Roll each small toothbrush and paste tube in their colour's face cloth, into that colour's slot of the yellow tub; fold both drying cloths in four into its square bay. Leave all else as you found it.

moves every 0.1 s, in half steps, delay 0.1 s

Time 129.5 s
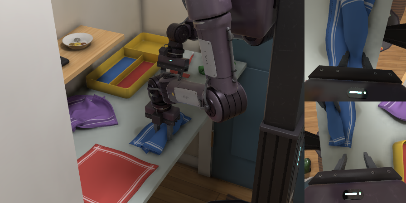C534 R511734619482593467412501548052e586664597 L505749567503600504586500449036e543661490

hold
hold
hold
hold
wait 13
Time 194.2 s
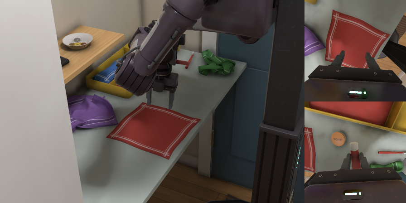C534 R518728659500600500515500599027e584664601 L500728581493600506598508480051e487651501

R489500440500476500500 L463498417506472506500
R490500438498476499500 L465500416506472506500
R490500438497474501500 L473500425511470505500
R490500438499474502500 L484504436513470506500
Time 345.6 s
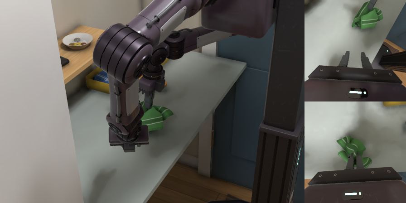C534 R493729583488599507549499587006e582663615 L479723527499579562600500501036e486603446

R509548497
R505544497
R505538497e486500506
R504530499
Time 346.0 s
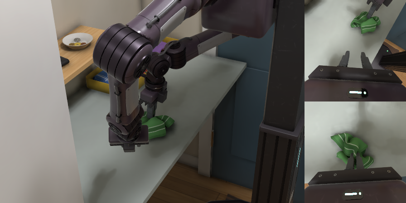C534 R494739582488599507549500587006e581663616 L479723527499579562600500501036e486603446

R504522501
hold
hold
hold
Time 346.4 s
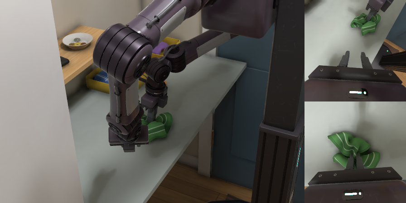C534 R495742582488599507549500587006e580663616 L479723527499579562600500501036e486603446

hold
R502500501
hold
R502500501500500500540
R502500501500500500540
R502500501500500500540
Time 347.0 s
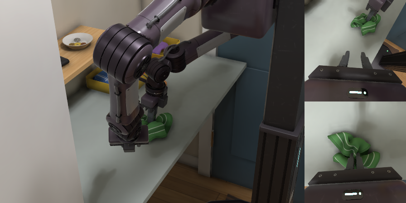C534 R495742582488599507549500587007e580663616 L479723527499579562600500501036e486603446

R502500501500500500537
R502498501
hold
hold
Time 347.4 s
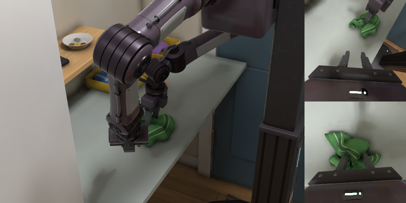C534 R495742582488599507549500587046e580663616 L479723527499579562600500501036e486603446

hold
hold
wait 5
R504478501500496500500
R508456502500494500500
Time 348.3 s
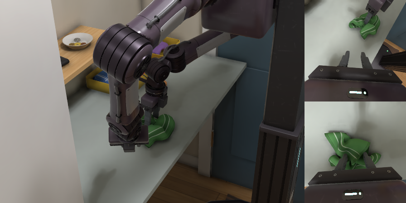C534 R495742582488599507549500587050e580663616 L479723527499579562600500501036e486603446

R513440504499492502500
R520434508501488503500
R532448518501480503500
R542470528501474503500
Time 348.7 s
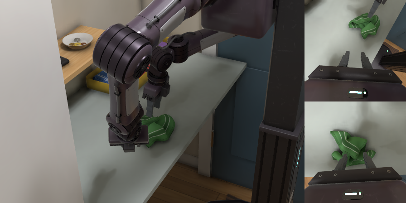C534 R498729583486599506541500591050e588663618 L479723527499579562600500501036e486603446

R545482531501470504500
R545488531503470505500
R544490528503474505500
R538492526501476504500
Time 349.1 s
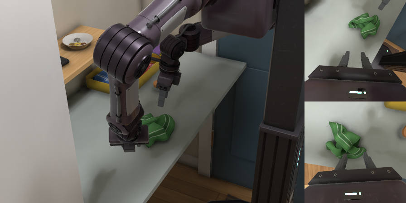C534 R507725590482598504520500598050e600659625 L480723527499579562600500501036e486603446

R530494520501482503500
R521494513501488503500
R513496506499492502500
R505500504
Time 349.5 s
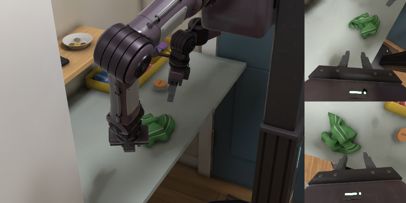C534 R513724594479598502507500600050e605657628 L479723527499579562600500501036e486603446

hold
hold
R501504503499492502520 L506504508499500502524
R501508504499482504500 L509508518497498501500
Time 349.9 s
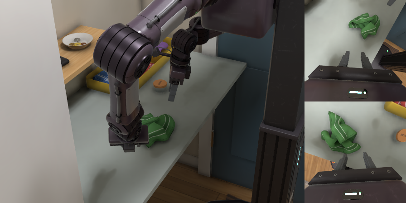C534 R513724594479598501506500600050e605657628 L479723527499579562600500502036e486603446

R502512507496476505500 L511512524496498499500
R502516507496470507500e499490525 L512516529496498499500
R500518506495468509500 L512518529496496501500
R500516506495468509500 L514516529496496501500
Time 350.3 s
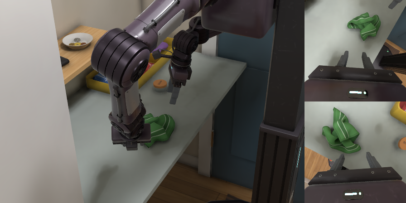C534 R512727595475597494486502599070e605655633 L481726533499580560600500503057e483608450

R503516505496466507500 L514516529496496501500e482522524
R501514504496466507500 L514516529496496501500e481524528
R500516506496468507500 L511516531496498501500e489526524
R502516507495468509500 L514518529496498499500
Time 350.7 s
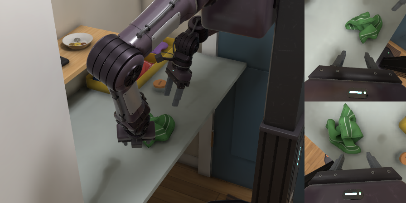C534 R512731596472595484461504592070e604653638 L484730539497582557600500506060e480614455

R503514505495466509500 L514518529496496499500
R503516505496466507500 L512516529496496501500
R502516507496468507500 L514516529496498501500
R502516507496468507500 L514516529496498501500
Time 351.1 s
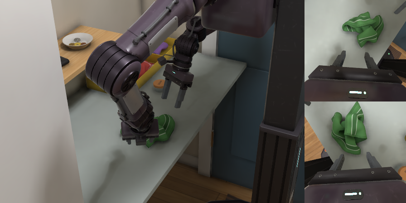C534 R512735597472592474438504579070e602651643 L486735546496584554600500508060e479620460

R503514505496468507500 L512516529496496499500
R503514505495468509500 L512516529496496499500
R503514505496470507500 L513516527496498501500
R503512505498474506500 L511514524496498501500
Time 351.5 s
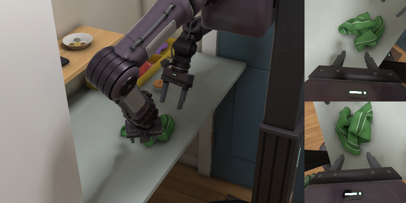C534 R512738599474590464421502561070e598650645 L489739552495585552599500511060e478625465

R503510503498478506500 L509510519
R503506503497484503500 L507506513498498499500
R502502501
hold
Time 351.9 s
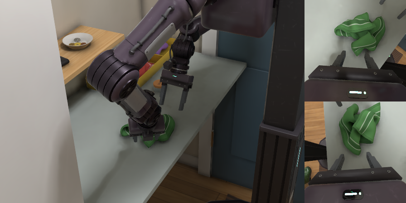C534 R512740600477588459413500549070e596650646 L490741556494587550599500512060e478628468

hold
hold
R500506494500500500494 L503506505500500500494
R495514488 L503514511
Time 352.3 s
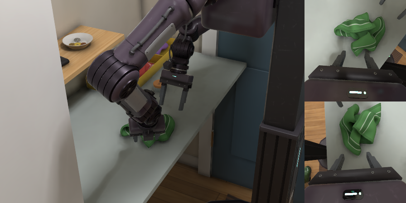C534 R512741599477588459413500549070e595650646 L490741556494587550599500512060e478628469

R490522484 L504520516e495516524
R489526482 L501524517
R491526481 L503522518
R491522482 L505518516
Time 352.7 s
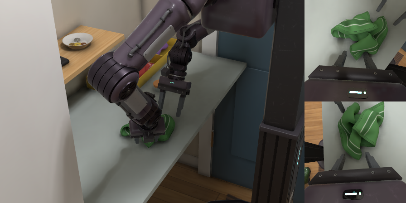C534 R510746595478588459413501549064e592653642 L490746560494587550599499512054e478632474

R493516487 L503514511
R497510491 L502510507
L501506503
R501500498
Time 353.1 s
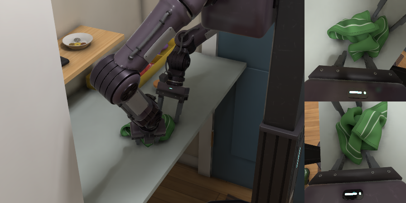C534 R509749593478588459413500549064e590654641 L491749562494587550599499512054e478635476

R500500500 L502498501
L502498501
hold
R502498501500500500496 L500500500500500500496
hold
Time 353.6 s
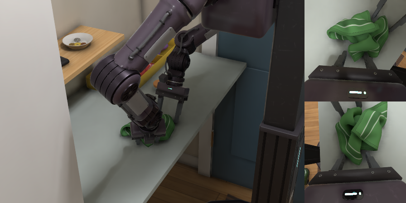C534 R508749593478588459413500549064e590654640 L491749562494587550599499512054e478635476

hold
R503500499501500503496
L503498499499500502496
R503500499500500500496
